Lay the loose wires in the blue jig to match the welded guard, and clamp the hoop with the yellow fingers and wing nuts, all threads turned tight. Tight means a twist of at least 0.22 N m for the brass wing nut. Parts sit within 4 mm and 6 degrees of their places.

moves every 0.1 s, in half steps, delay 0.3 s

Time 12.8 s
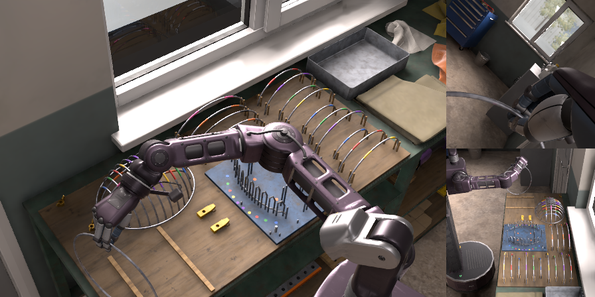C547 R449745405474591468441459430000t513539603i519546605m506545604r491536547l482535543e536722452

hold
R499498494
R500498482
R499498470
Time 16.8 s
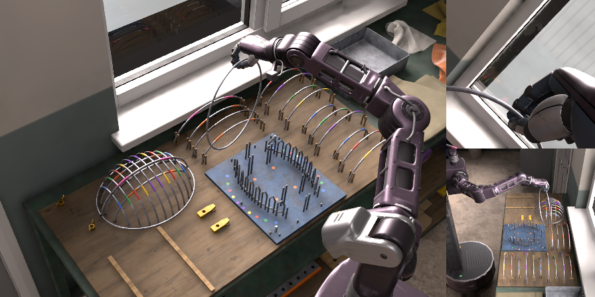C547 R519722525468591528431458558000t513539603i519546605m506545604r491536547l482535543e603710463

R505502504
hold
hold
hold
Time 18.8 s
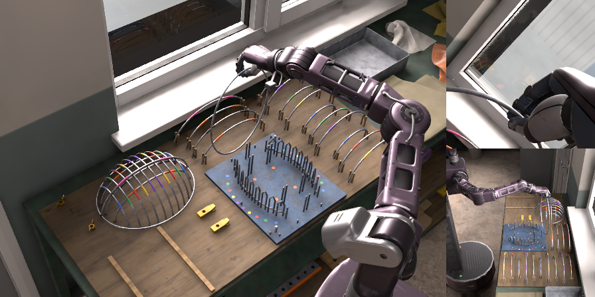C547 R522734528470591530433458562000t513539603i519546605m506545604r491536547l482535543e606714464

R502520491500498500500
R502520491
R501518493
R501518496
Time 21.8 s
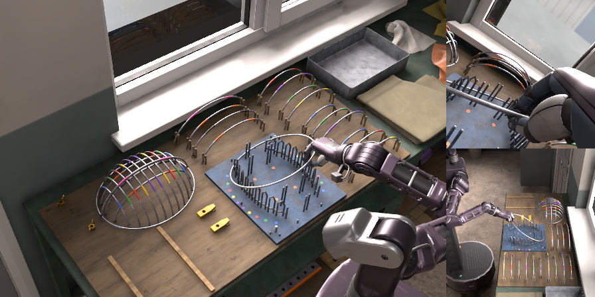C547 R565773489470593519449467580000t513539603i519546605m506545604r491536547l482535543e647754428

R504514493
R510530488498498499500
R521552481498496496500
R525566479498496496500e514518457
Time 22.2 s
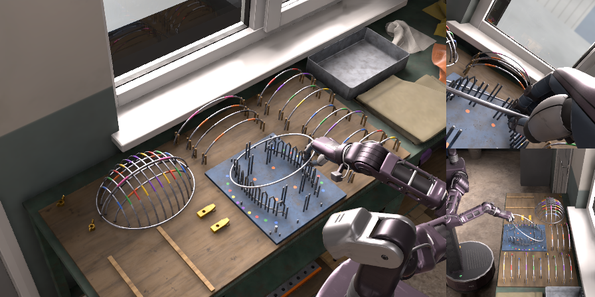C547 R566774489470593519449467580000t513539603i519546605m506545604r491536547l482535543e647754428

R526576478498496496500e513520456
R524582481e508520462
R518584484498498496500e504520470
R513584487498498493500e498524477
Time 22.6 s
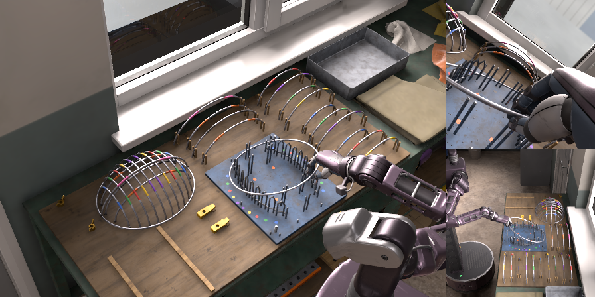C547 R571786485471594517446470579000t513539603i519546605m506545604r491536547l482535543e650757420

R509572489
R506560492499498494500
R502544494t500501500i500499500m499500500
R501532496500500497500t500502500m499499500r500500502l500500502
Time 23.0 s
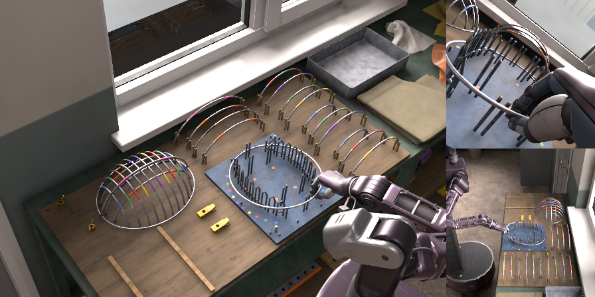C547 R574803482474595516444472578000t513539603i519546605m506545604r491536547l482535543e650762415

R500518497t500507498i499496499m500497499
Rt501507497r500500501l500500501
Rt501508497m500496498r500500499l500500499
Ri499496498
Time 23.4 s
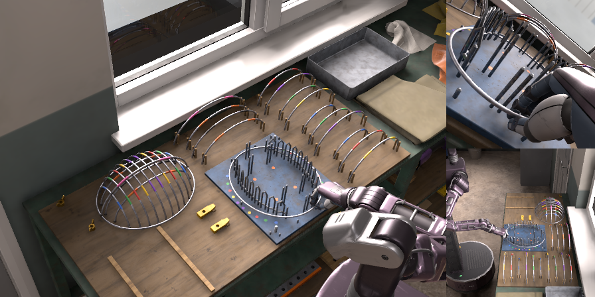C547 R575810482476596515444473578000t513539604i520546605m505545605r491536548l482535544e649764414

hold
Rt500500499i500498499m500498499r500499502l501499502
Rt500495501i500501501m500501501r500499506l501498503
Rt500487501i500507501m500508501r500499505l501499504
Ri500506500
Rm500506500r500500502l500500502
hold
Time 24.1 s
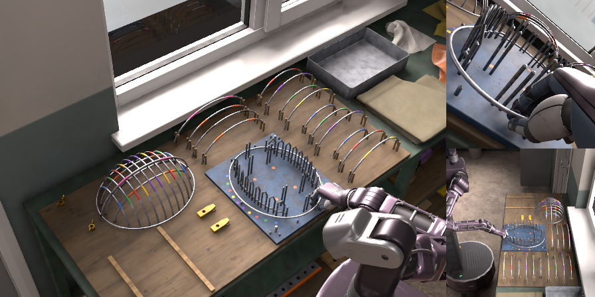C547 R575810482476596515444473578000t513537604i520547605m505546605r491534551l482533546e649764414

Rr500500502l500500501
R497500500l500500501
Rl500500501
Rm500499500l500500501
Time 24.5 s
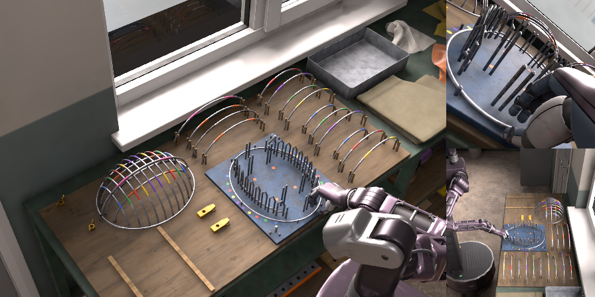C547 R575810482476596515444473578014t513526604i520552605m505553606r491534555l482533549e649764414

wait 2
R498486499l501500501
R498462499
R498428499
R496396499e515458513
R496374499e516450516
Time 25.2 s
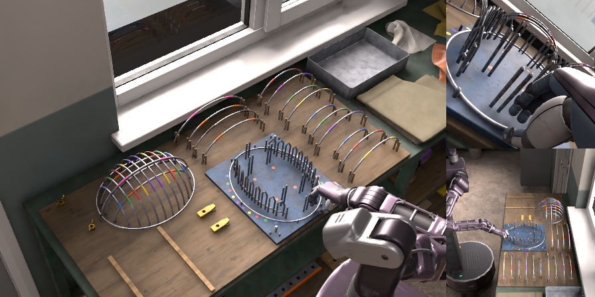C547 R575807482476596515444473578013t513526604i520552605m505552605r491534555l482533550e650762414

R496364499e512448520
R497366497e507452524
R496368499e501462527
R497384500e498468527
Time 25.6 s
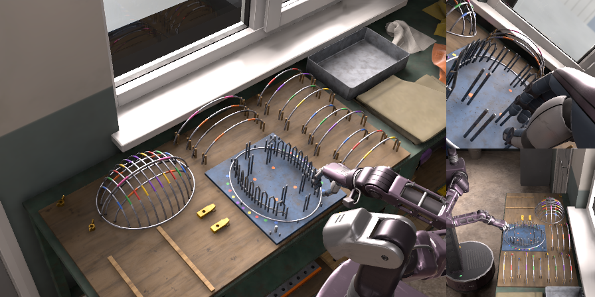C547 R575783482476596515444473578013t513526604i520552605m505552605r491534555l482533550e653753417

R497410500e494478526
R497446497
R497474497
hold
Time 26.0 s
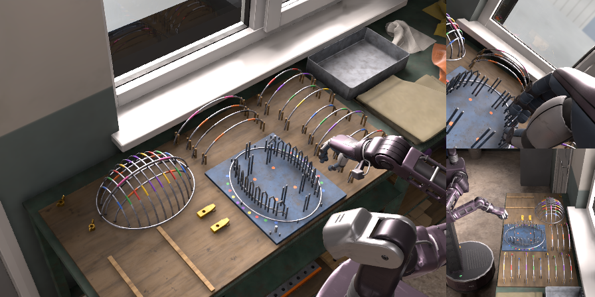C547 R575761482476596515443473578013t513526604i520552605m505552605r491534555l482533550e653746422

R497500500
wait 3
B499498501
B497491505
B494481511
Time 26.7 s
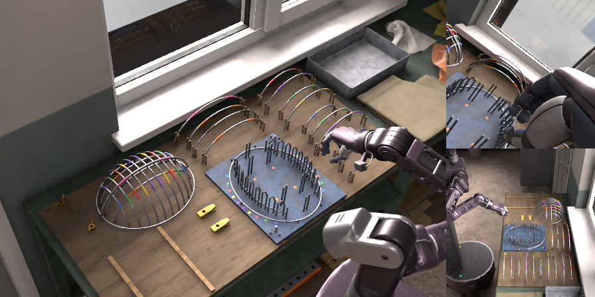C547 R575758482476596515444473578013t513526604i520552605m505552605r491534555l482533550e652746423

B492471517
R503502505500500500500 B489462523
B487454527
B485448530
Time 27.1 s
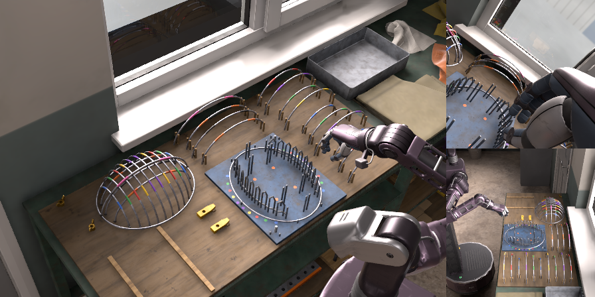C547 R577757486476596515441473576013t513526604i520552605m505552605r491534555l482533550e656746430

B484444533
R498500499 B484443534
B484443534
B484444532
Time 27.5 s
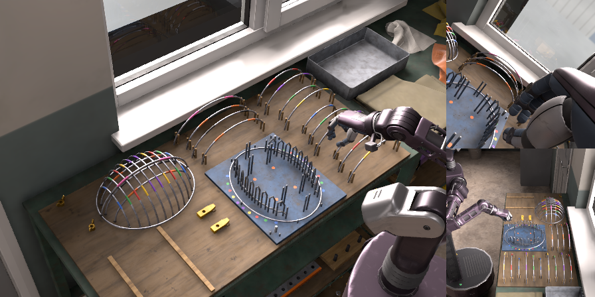C547 R582758499474596513435473571013t513526604i520552605m505552605r491534555l482533550e665746450

B485448530
B487454527
B489462523
B491471518
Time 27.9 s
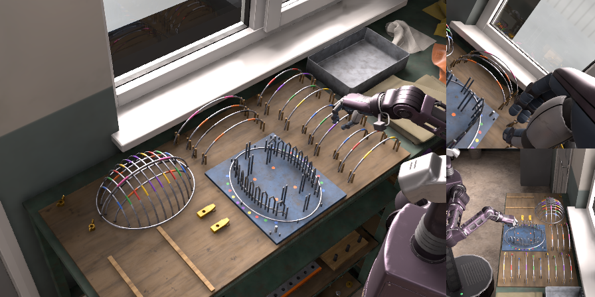C547 R587758515473596510429473565013t513526604i520552605m505552605r491534555l482533550e674746473

B494481511
B497491505
hold
hold
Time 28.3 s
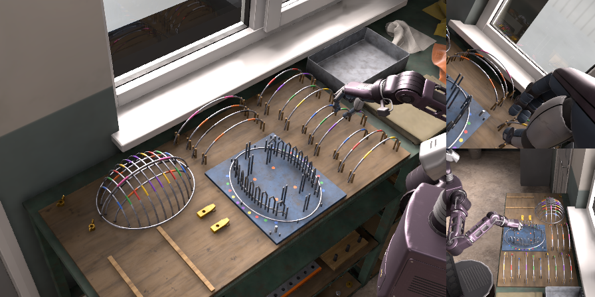C547 R589758523473596509425473561013t513526604i520552605m505552605r491534555l482533550e678746487

hold
hold
hold
R498506499e500506500
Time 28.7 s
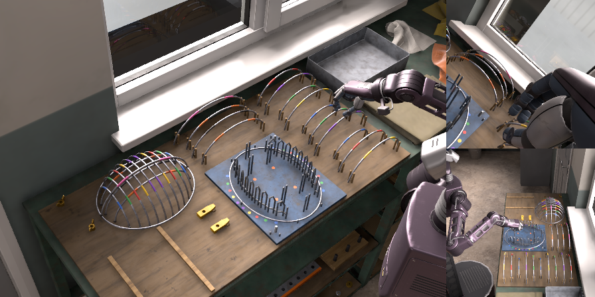C547 R588757523473596509425473561013t513526604i520552605m505552605r491534555l482533550e678746487

R497520497e500520500
R497536497e500538500
R498550499e501548498
R498560499e503552497
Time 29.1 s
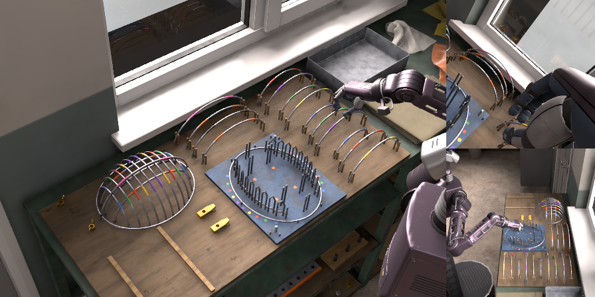C547 R589759523473596509425473561013t513526604i520552605m505552605r491534555l482533550e678747487

R497558497e503550497
R497550497e500548500
R497546497e500548500
R498542499e499548502
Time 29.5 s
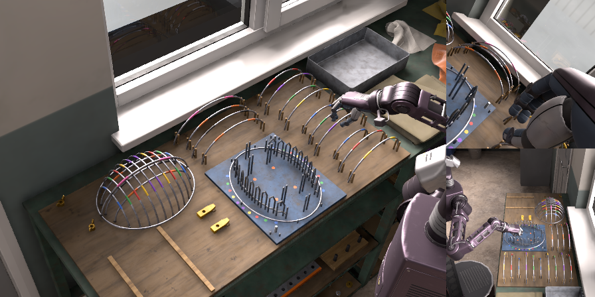C547 R589770523473596509425473561013t513526604i520552605m505552605r491534555l482533550e679757487

R498532499e497544503
R498514499e497526503
hold
hold
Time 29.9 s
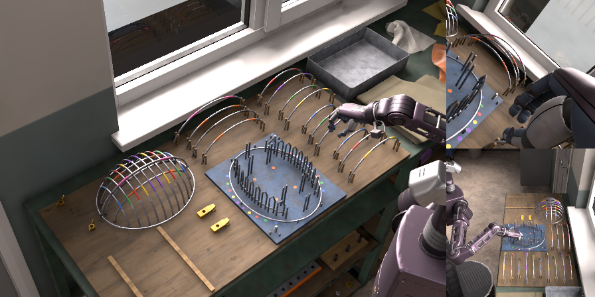C547 R589779523473596509425473561013t513526604i520552605m505552605r491534555l482533550e679766487

hold
hold
hold
Rt499496501i501506502m500503500r500499501
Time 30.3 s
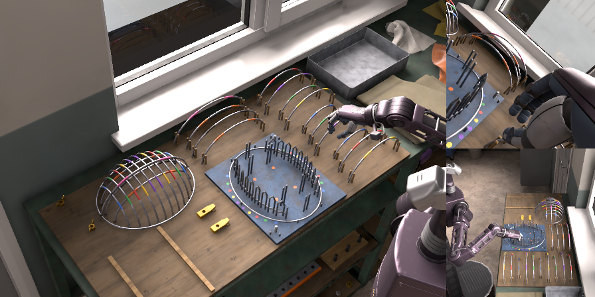C547 R589779523473596509425473561013t513526604i520552605m505552605r491534555l482533550e678767487

Rt499485502i500518503m500512502r500496510l500499503
Rt499473501i499526501m499525502r499509534l500500521
Rt500469498i498529497m498528500r498534545l497519538
Rt501477497i498520496m498520499r498556533l493548533
Rm499515497r499541514l493553513
Rr500522500
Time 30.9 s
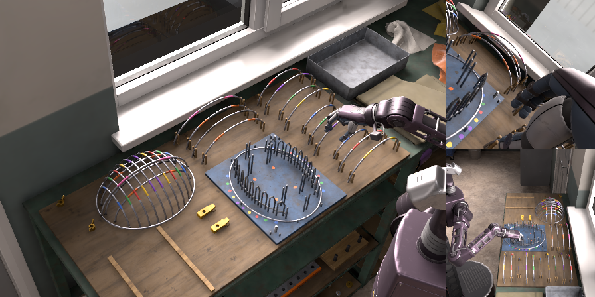C547 R589779523473596509425473561053t512507607i519574608m505570608r491534580l483531564e678767487

Rm500505499r500511498l500513495
Rm500501500
R487500503t500514501i500485501m500488500r500491499l501493503
R467500509501502498500t500516501i500484501r500489500
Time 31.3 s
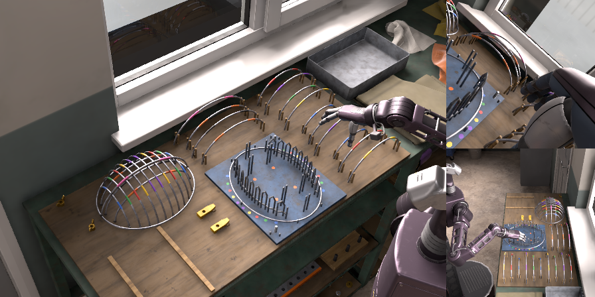C547 R589779523473596509425473561081t513490603i518589604m503589605r490584603l475585587e678767487

R438500516501504496500t500514500i500487500m500488500r500489500l501492504
R407502524502504494500t500511500i500488500m500488500r500489500l500485503
R385502529502506494500t500513500i500487500m500488500r500489500l500483502
R374502533502508494500t500514500i500488500m500488500r500489500
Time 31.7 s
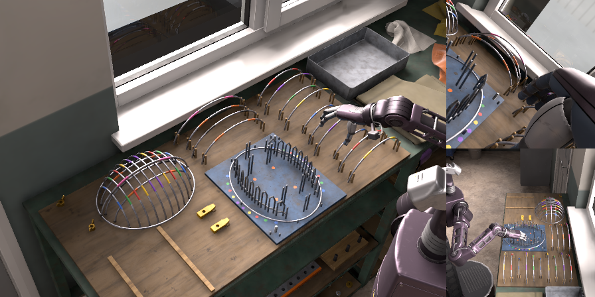C547 R585779524473596509425473561061t513503605i518575605m504579605r489579602l477580589e674765493

R372500532501508493500t500511500i500488500m500488500r500488500l500490499
R371500534502506494500t500510500i500490500m500488500r500488500l500496500
R371500534502508494500t500503500i500495500m500490500r500489500l500495500
R373500535502508494500t500504500i500497500m500495500r500494500l500496500e368458528
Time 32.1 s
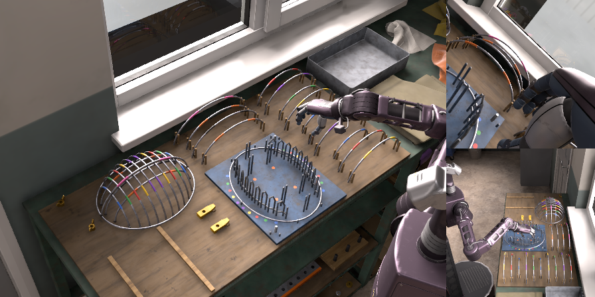C547 R563780531478597511427477564032t513518605i518561605m504564605r489566603l477563592e653754509

R373502535502508494500t500501500m500500499e365456516
R378506534504506495500t500506498i500495499m500500499
R400516527504506495500t500502500i500499500m500499500
R435528516t500505499i500498499m500498500
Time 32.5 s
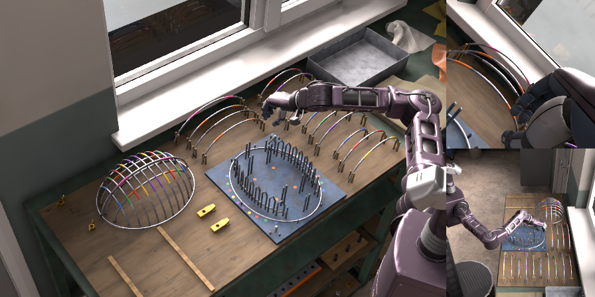C547 R538780538484598511429480568017t513524605i518553605m504554605r489554603l476556592e626745515

R470530509t500508498i500497499m500497500
R492518504t500499500i500502500m500499500
hold
Ri500503501
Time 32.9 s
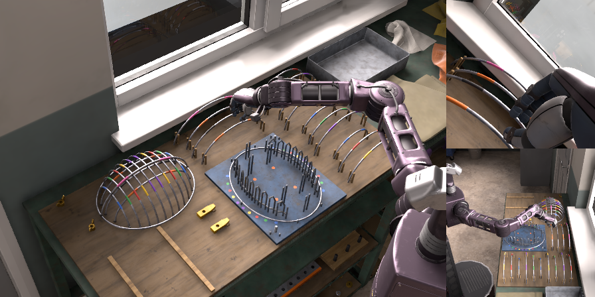C547 R520785543487598513430482569010t513529604i518550605m504553605r489553603l476555592e610743514

hold
hold
hold
R503498497
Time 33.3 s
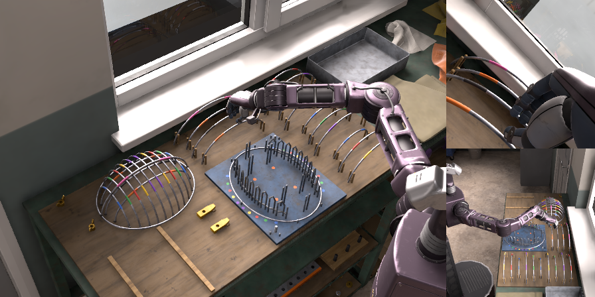C547 R519786544487598513431481569013t513527604i518552605m504552605r489553603l476555592e609744514

hold
R503496497
hold
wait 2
R500516497
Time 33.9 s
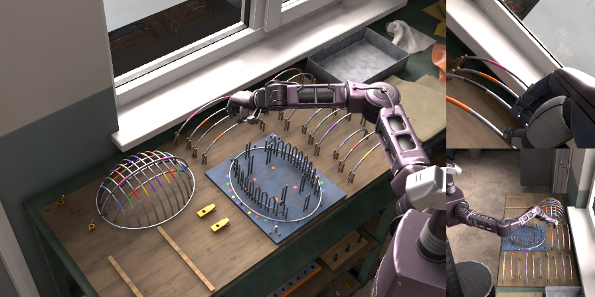C547 R520786543487598513431481569013t513527604i518552605m504552605r489553603l476555592e610744514

R501534496500502500500
R501544496
R501540496
R500524497
R500510497
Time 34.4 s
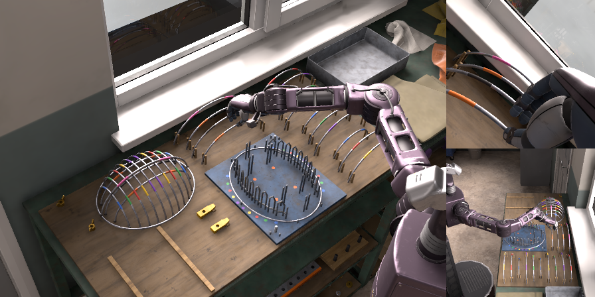C547 R520791543487598513431481570013t513527604i518552605m504552605r489553603l476555592e609746515

R500498497501500498500
hold
hold
hold
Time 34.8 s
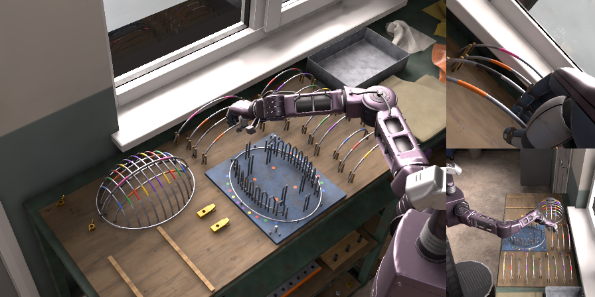C547 R520795543487598514431481570013t513527604i518552605m504552605r489553603l476555592e609747515

Rt500504500i500495500m500496500r500494500l500495500
hold
Ri500494500m500496501r500494499l501495500
Rt500503501i500494500m500496501r500494499l501495500
Rt500503500i500494500m500495500r500494500l500495500
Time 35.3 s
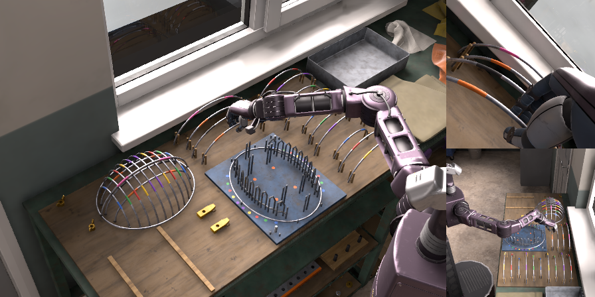C547 R520795543488598514431482570007t513529604i518549606m504549605r489549603l476551592e609747515

Rt500504500m500494499r500496500l500495500
Rt500504500m500498500
Rt500505498i499496498m500500499r500496500l500494500
Rt500506497m500500499r500496500
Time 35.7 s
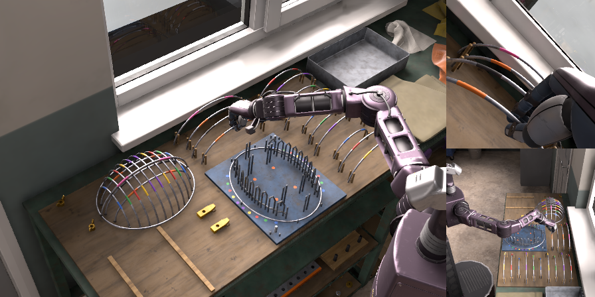C547 R520795543488598514431482570000t513532605i518543606m504544605r489543602l477545592e609747515

Rt500507497i499494498m500498499
R501496498
Rr501498499
Rt501506499i500495498
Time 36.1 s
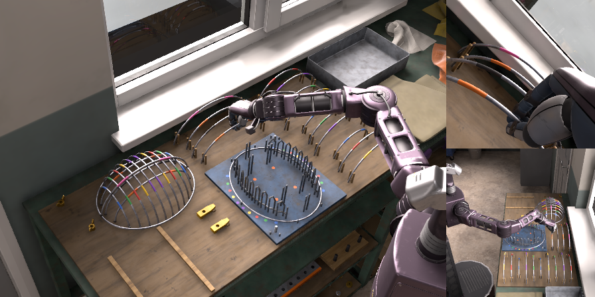C547 R520795543488598514431482570000t513534604i517543605m504543604r489540603l476540592e609747515

R501496496
R501484496i500497499
R500464497
R501448498
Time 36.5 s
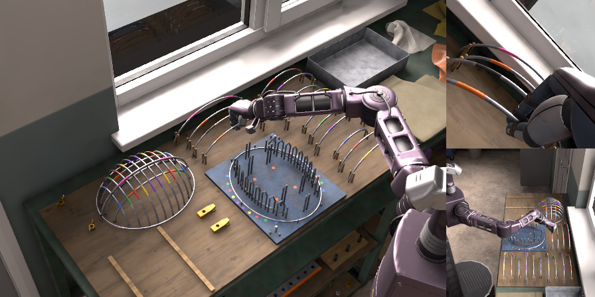C547 R520794543488598514431482570000t512532605i518541605m504541604r490539602l476540592e609747515

R501440498
R503452497
R501472496
hold
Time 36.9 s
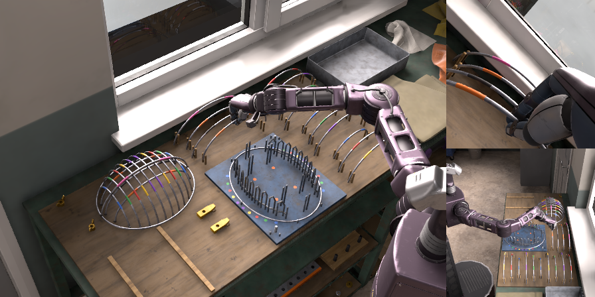C547 R520786543488598514431481570000t513533605i518542605m504541604r490539602l476540592e609744514

hold
hold
R500478497e501486498
R500454497t502507497i499496498
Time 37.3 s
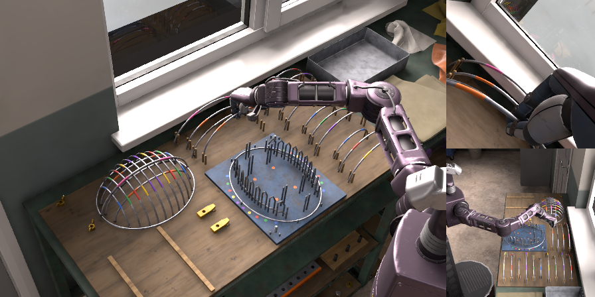C547 R520783543488598514431481570000t513533605i518542605m504541604r490539602l476540592e610743514

R504420493500494500500
R510408482498484499500
R517426467498468499500
R523460454498454499500
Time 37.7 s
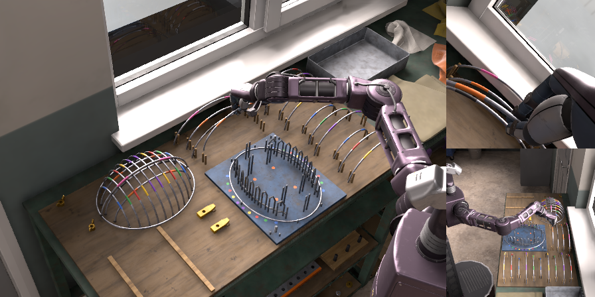C547 R520775543488598514430482569000t513533604i517541605m504541604r490538602l476540592e610740514

R526484446497446500500
R527492445497444500500
R527498442497444500500
R526500444498444499500
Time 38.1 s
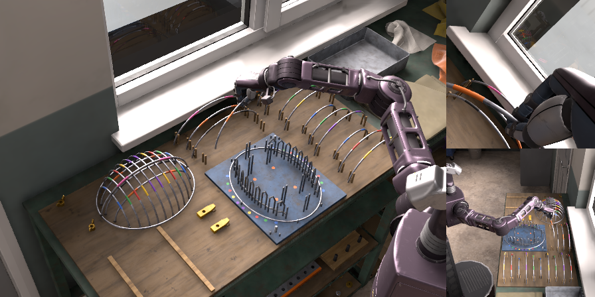C547 R524765535485599509414483548000t513533604i517541605m504541604r490538602l476540592e616739515

R526500444498444499500t502508498i500498499
R526500444497444497500
R526500444496444499500
R526500444496444499500e511498499
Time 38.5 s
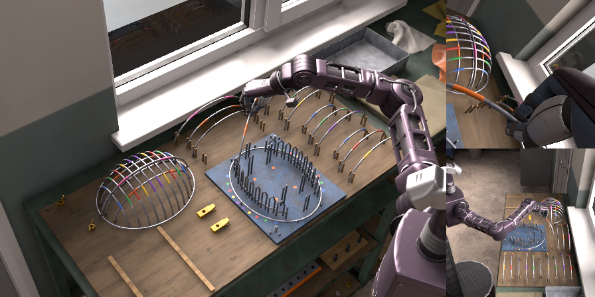C547 R529764524484599502402483512000t513532604i517541605m504541604r490538602l476540592e623742515

R527500442497444497500e506498499
R526498444497444497500
R526502444497444497500
R525506445497444497500
